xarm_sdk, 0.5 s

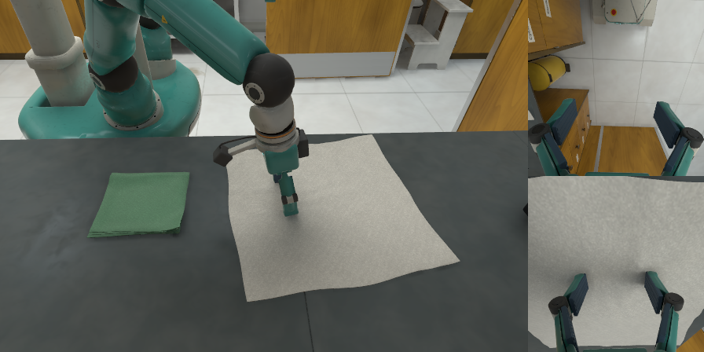R 439 -546 891, 16 2 -99, -13 99 0, 74. L 435 -53 1089, 0 0 -100, 0 100 0, 96. Camera 368 -983 1350, 5 73 -69, 100 -5 2
right.set_servo_cartesian([439.3, -545.9, 890.8, -179.9, 9.3, -172.3])
right.set_gripper_position(659)
left.set_servo_cartesian([435.0, -53.2, 1089.5, -179.9, -0.1, 180.0])
left.set_gripper_position(850)

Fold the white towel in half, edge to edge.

right.set_servo_cartesian([408.1, -528.9, 918.4, -180.2, 7.5, -172.3])
right.set_gripper_position(568)
left.set_servo_cartesian([435.0, -53.5, 1089.5, -179.9, 0.0, 180.0])
